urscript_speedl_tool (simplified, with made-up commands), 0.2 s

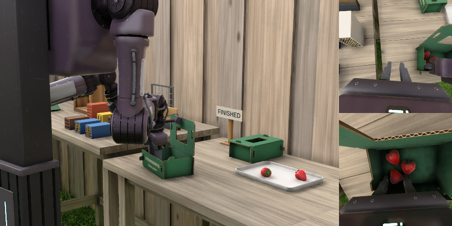R -49 457 1551, 1 99 14, 44 12 -89, 39. L -132 349 1685, 45 87 21, 43 0 -90, 22. Base. Camera 480, 0 18 98, 100 0 0

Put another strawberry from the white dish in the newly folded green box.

right: speedl(in_tool([0.015, 0.001, -0.094, 0.00, 0.02, 0.00]), a=5)
right: rq_move(164)
left: speedl(in_tool([0.000, 0.000, 0.000, 0.00, 0.00, 0.00]), a=5)
left: rq_move(203)
set_base([0.000, 0.000, 0.00])
